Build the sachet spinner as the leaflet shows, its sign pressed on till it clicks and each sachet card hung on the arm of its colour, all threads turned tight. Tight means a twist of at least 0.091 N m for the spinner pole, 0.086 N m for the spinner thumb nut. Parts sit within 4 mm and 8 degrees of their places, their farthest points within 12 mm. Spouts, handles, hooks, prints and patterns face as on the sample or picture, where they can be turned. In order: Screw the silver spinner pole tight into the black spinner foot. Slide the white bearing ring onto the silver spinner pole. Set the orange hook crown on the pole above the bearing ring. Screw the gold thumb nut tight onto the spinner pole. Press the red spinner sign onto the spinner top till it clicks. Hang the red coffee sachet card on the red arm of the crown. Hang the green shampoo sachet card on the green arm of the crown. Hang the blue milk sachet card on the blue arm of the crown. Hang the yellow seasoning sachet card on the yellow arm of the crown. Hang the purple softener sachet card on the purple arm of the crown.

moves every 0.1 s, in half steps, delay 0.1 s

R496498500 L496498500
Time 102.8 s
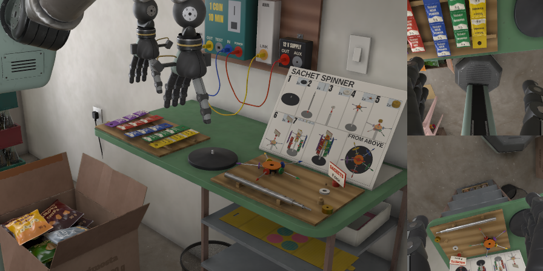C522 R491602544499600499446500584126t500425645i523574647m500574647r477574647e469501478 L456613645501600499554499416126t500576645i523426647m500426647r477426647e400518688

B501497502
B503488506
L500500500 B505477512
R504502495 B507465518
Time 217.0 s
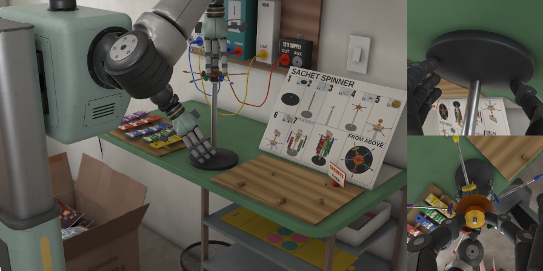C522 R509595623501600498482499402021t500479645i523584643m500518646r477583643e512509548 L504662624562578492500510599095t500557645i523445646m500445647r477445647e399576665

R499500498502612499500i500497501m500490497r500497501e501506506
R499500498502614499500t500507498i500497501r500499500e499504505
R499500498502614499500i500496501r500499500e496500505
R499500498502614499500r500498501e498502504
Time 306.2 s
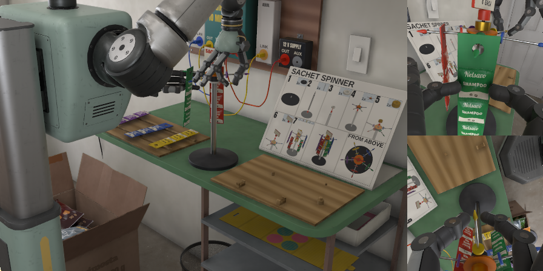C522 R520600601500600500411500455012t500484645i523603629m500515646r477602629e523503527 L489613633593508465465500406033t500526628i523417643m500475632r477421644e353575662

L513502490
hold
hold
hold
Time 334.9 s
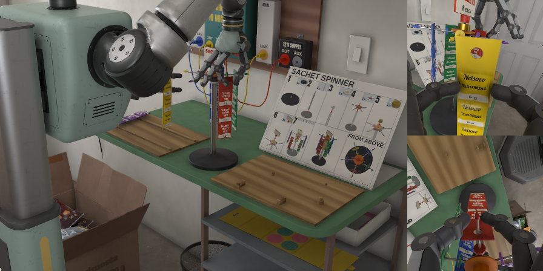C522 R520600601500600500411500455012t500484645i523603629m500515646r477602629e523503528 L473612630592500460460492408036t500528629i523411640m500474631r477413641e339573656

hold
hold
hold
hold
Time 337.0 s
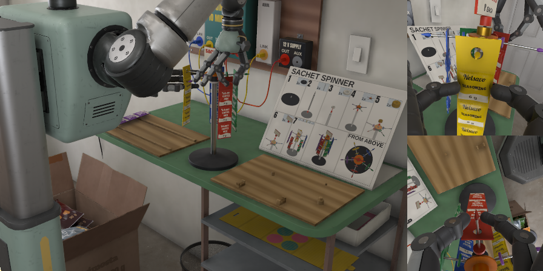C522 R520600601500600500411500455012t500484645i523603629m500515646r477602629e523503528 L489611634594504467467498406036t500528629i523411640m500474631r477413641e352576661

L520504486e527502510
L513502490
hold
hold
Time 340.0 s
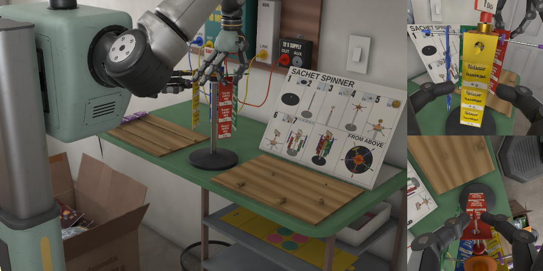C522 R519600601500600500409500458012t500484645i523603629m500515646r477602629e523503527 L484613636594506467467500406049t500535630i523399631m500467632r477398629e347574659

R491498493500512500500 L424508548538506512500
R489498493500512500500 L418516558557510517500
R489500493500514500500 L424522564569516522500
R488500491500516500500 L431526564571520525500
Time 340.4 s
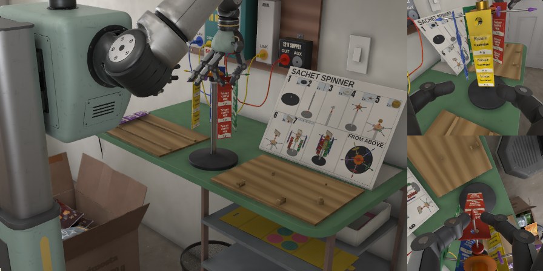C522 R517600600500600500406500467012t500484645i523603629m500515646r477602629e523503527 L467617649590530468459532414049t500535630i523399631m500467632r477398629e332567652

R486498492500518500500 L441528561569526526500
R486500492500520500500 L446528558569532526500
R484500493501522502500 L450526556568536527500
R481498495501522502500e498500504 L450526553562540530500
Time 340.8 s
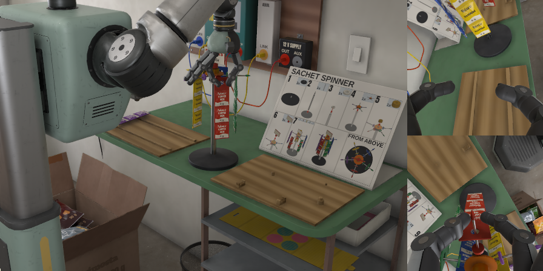C522 R513600599500600500402500482012t500484645i523603629m500515646r477602629e524504527 L454624663575561474435558450049t500535630i523399631m500467632r477398629e331564651

R481498495500522500500 L452526552558546531500
R481498495500522500500 L453526554556548532500e546478531
R481500495500522500500 L453528554553552534500
R482500497500522500500 L451528555547556535500
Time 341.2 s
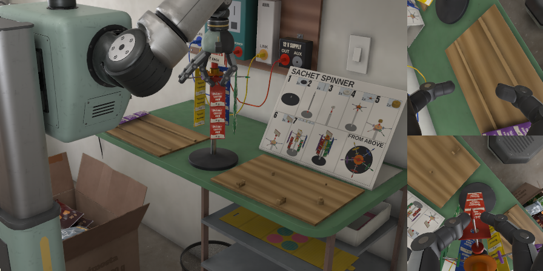C522 R509600599500600500400500499012t500484645i523603629m500515646r477602629e524504527 L442631675550585482414551501049t500535630i523399631m500467632r477398629e339560656

R482500497500522500500 L448530557542558538500
R480498498501522502500 L445532563540560539500
R481498500501522502500 L441536566533560539500e569474526
R481498500500524500500 L441542566525556538500e567466523
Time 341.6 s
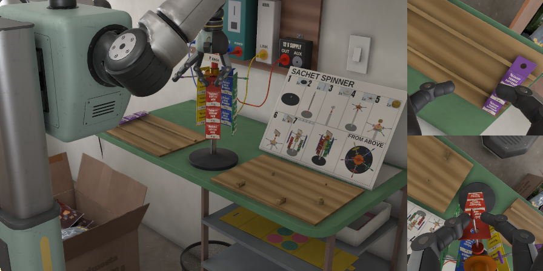C522 R505600599500600500401500516012t500484645i523603629m500515646r477602629e524505529 L429639689518598493416519551049t500535630i523399631m500467632r477398629e351556662

R481500500500524500500 L451542558519544531500e559468516
R482500501500522500500 L462540542512530523500
R482498501500522500500 L480530521507516512500
R480496502500522500500 L492522507
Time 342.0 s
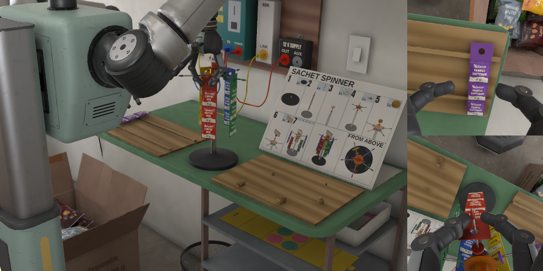C522 R501600600500600500406500533012t500484645i523603629m500515646r477602629e524506531 L420647699500600499429501571049t500535630i523399631m500467632r477398629e360553664

R481498504500522500500 L497510499
R483500506502522499500
R484500505503522501500
R484498505501522502500e495500515
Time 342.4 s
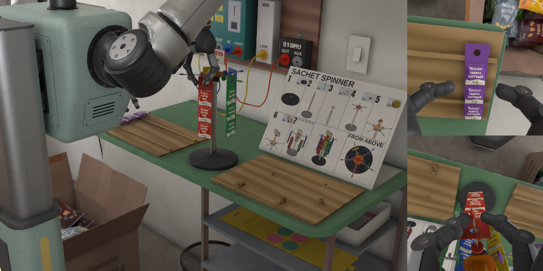C522 R497600602500600500413500549012t500484645i523603629m500515646r477602629e523507533 L420649699500600500429500571049t500535630i523399631m500467632r477398629e360553664

R485498507500522500500e491498517
R485498507500520500500e491502517
R487500505500518500500
R490498506500518500500
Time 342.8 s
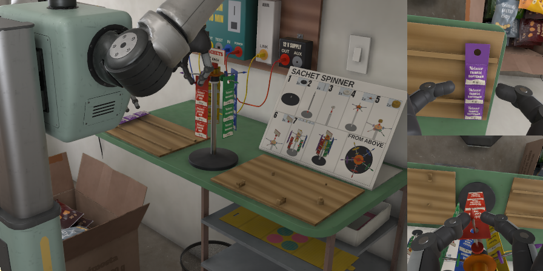C522 R494600604500600500421500562012t500484645i523603629m500515646r477602629e521507536 L420649699500600500429500571049t500535630i523399631m500467632r477398629e360553664

R490498506500516500500
R490500503501514502500
R492500502501512502500
R497498502502510499500
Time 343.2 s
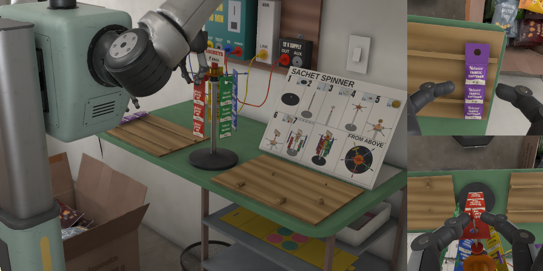C522 R492600606500600500429500570012t500484645i523603629m500515646r477602629e521508538 L420649699500600500429500571049t500535630i523399631m500467632r477398629e360553664

R497498502502506499500
R496498500500504500500
R496498498500504500500
hold
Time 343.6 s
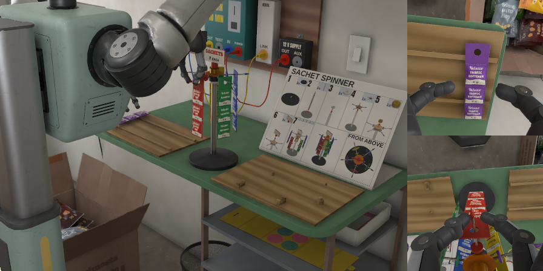C522 R491600606500600500432500573012t500484645i523603629m500515646r477602629e521508539 L420649699500600500429500571049t500535630i523399631m500467632r477398629e360553664

hold
hold
hold
L502508499
L504518502499500498500
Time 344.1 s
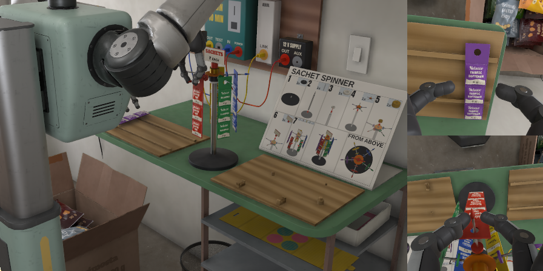C522 R491600606500600500432500573012t500484645i523603629m500515646r477602629e521508539 L420650699500600500429500571049t500535630i523399631m500467632r477398629e360553664

L508534509499498494500
L513546513498498492500
L513552513498498492500
L509550511499498494500
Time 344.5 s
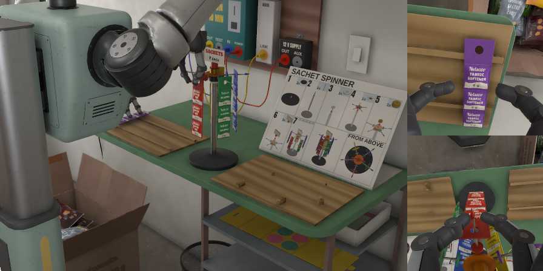C522 R491600606500600500432500573012t500484645i523603629m500515646r477602629e521508539 L423659702505600498428505570049t500535630i523399631m500467632r477398629e363557665

L505540504
L502528499
L501518497
L498510497
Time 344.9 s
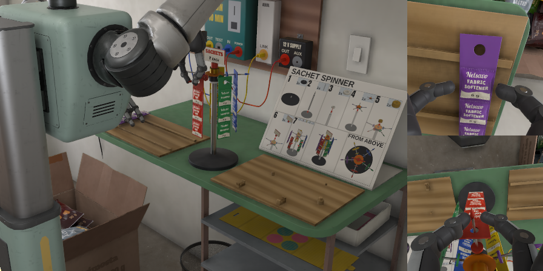C522 R491600606500600500432500573012t500484645i523603629m500515646r477602629e521508539 L423667703506600498428506569049t500535630i523399631m500467632r477398629e365561666

L499502498
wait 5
L500496496
hold
hold
hold
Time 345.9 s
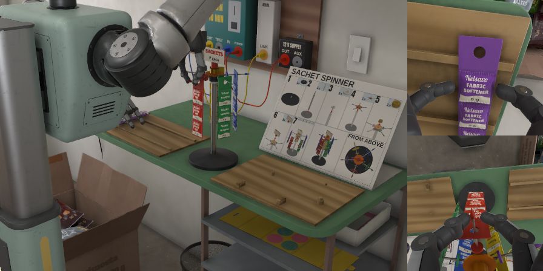C522 R491600606500600500432500573012t500484645i523603629m500515646r477602629e521508539 L423667703506600498428506569049t500535630i523399631m500467632r477398629e365561666

Lt500497499i500498498m500503499
Lt500495499m500505499
hold
Lm500504499
Lt500497500m500505500
Lt500495500m500505500
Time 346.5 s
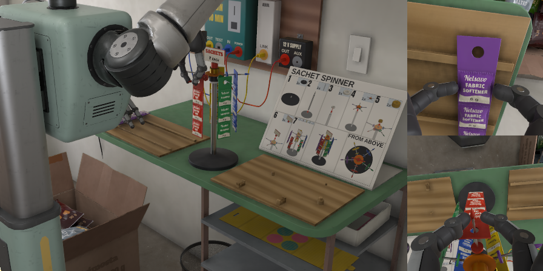C522 R491600606500600500432500573012t500484645i523603629m500515646r477602629e521508539 L423667703506600498428506569040t500530629i523400632m500472631r477398629e365561666

Lt500494500m500505500
Lt500498499m500503498r500500501
Lt500497498i500500499m500507496r500502502
Lt500495497i500504503m500511495r500506505
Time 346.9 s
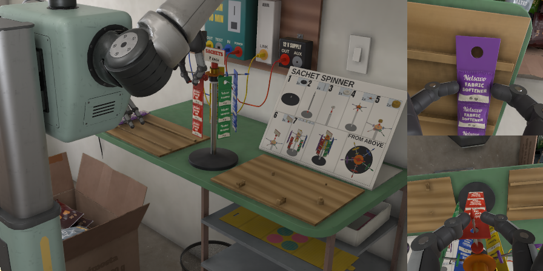C522 R491600606500600500432500573012t500484645i523603629m500515646r477602629e521508539 L423667703506600498428506569038t500529630i523400632m500473632r477397629e365561666

R499494498 L499494498i500506505m500510496r500506505
R499488498 L499490498t500494497i500505504r500506505
R503476493500494500500 L501482497i500503502r500506505
R512464486500482500500 L501474497i500503502r500507505
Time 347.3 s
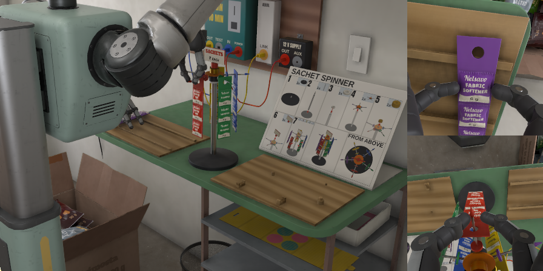C522 R491599607500600500432500573012t500484645i523603629m500515646r477602629e520507538 L423666703506600498428506569038t500529630i523408638m500473631r477404634e364560666

R526466477500464500500 L501464495499498498500r500507504
R540482469500444500500e503480463 L502458492i500503502r500507504
R550494467500430500500 L507452484497492495500i500503502r500507504
R557498475500424500500 L512446474493482488500r500507504
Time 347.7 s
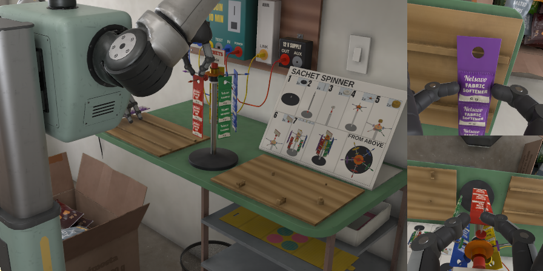C522 R498593602500600500412500547012t500484645i523603629m500515646r477602629e521502530 L424658702508600497427508568038t500529629i523411640m500473631r477412640e361558665

R560498483499424498500 L521440457486470480500r500507504
R559498490499426498500 L531440435479458473500r500507503e441500479
R558498500499424498500e490490495 L539444421470448469500e433504475
R558500507499424498500e487490505 L540450415462444467500e431514471
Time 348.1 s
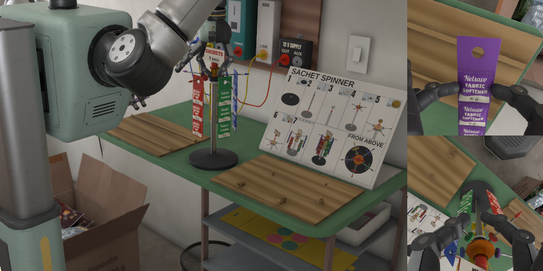C522 R511593599500600500400500492012t500484645i523603629m500515646r477602629e521500525 L429646692526596489415528545038t500529629i523413641m500473631r477421644e348558661

R547512509500440500500e494498513 L541454417456442466500
R528530504500466500500 L539458421450444467500
R513536499502484499500 L540460422445448467500
R503526498502494499500 L538460424440452471500
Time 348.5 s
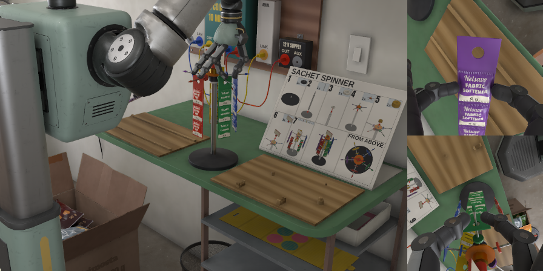C522 R520598601500600500410499456012t500484645i523603629m500515646r477602629e522501527 L439636674555580476417556494038t500529629i523413641m500473631r477422645e333562653

R501512497 L536460425437456473500
L536462425435460474500
L538462424431464474500
L540462422427470476500
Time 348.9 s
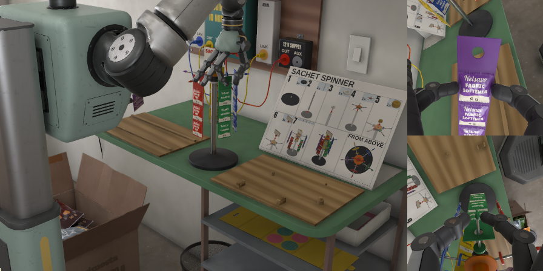C522 R520600601500600500411500454012t500484645i523603629m500515646r477602629e522502528 L447627658578552466439554443038t500529629i523413641m500473631r477422645e325565646

L544458418426474477500
L547456411424480478500
R500500496 L552458415430486481500
L558464426442492486500
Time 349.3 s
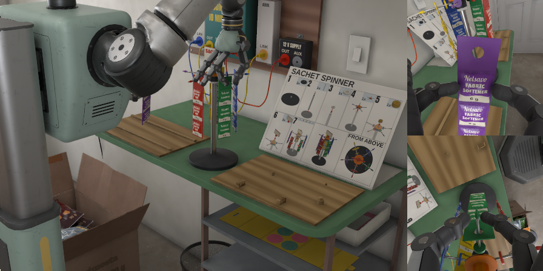C522 R520600601500600500411500455012t500484645i523603629m500515646r477602629e522502528 L458617640590518461458521412038t500529629i523413641m500473631r477422645e327567648

L558472442458496488500e563514546
L556484464475498494500
L545492485489500497500
L530498491
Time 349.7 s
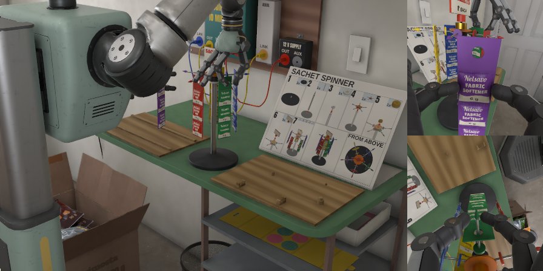C522 R520600601500600500411500455012t500484645i523603629m500515646r477602629e522502528 L470612630592501460460499408038t500529629i523413641m500473631r477422645e339569656

L515498493
L507498496
hold
hold
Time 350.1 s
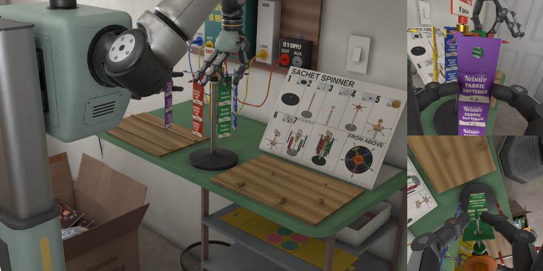C522 R520600601500600500411500455012t500484645i523603629m500515646r477602629e522502528 L474612629592500460460498408038t500529629i523413641m500473631r477422645e342570657

hold
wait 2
L499500498
hold
hold
